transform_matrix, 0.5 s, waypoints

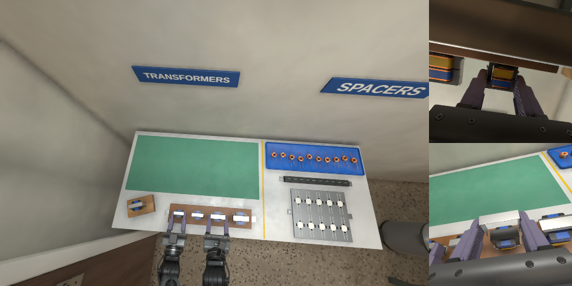R 193 -14 915, 86 -6 -50, -7 -100 0, 58. L 208 161 847, 98 -7 -19, 7 100 0, 44. Base. Head 0 69. Camera 216 0 1734, 36 0 -93, 0 -100 0
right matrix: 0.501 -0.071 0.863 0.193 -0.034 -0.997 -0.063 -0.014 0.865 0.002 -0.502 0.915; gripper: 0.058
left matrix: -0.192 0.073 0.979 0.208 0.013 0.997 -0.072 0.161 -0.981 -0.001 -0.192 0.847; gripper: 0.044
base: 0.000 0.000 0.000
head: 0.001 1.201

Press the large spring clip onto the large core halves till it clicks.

right matrix: 0.494 -0.072 0.866 0.192 -0.036 -0.997 -0.063 -0.015 0.868 0.000 -0.496 0.906; gripper: 0.048
left matrix: -0.190 0.073 0.979 0.207 0.013 0.997 -0.072 0.161 -0.982 -0.001 -0.190 0.842; gripper: 0.034
